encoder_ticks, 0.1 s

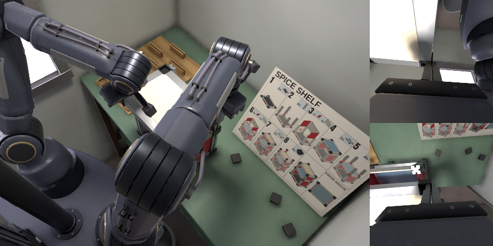R joints -41 12 -34 93 -13 81 24, 414 -216 1096, -1 0 -100, -23 -97 0, 3. L joints -28 28 38 99 -40 106 -30, 308 48 1100, 11 49 -87, -97 24 0, 3. Torso joints 495. Base. Camera 13 -394 1746, 43 31 -85, 59 -81 0
1576,2181,1662,3108,1894,2964,2323,3,1734,2365,2482,3176,1593,3249,1710,3,495,0,0,2048

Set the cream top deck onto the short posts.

1601,2244,1668,3048,1926,2963,2302,0,1762,2375,2465,3152,1554,3242,1664,0,495,0,0,2048
